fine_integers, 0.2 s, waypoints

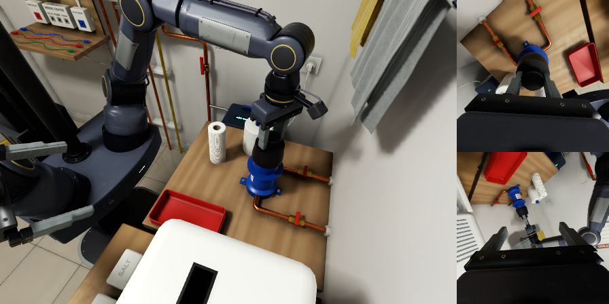R 333 -166 312, 33 84 -43, -82 48 32, 110. L 570 157 211, 0 0 -100, -51 -86 0, 43. Camera 641 -250 615, -27 60 -75, 90 43 2
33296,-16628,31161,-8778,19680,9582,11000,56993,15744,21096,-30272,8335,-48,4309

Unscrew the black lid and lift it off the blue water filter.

33271,-16538,31140,-8786,19674,9570,11000,57014,15912,21430,-31321,2367,-30,2995
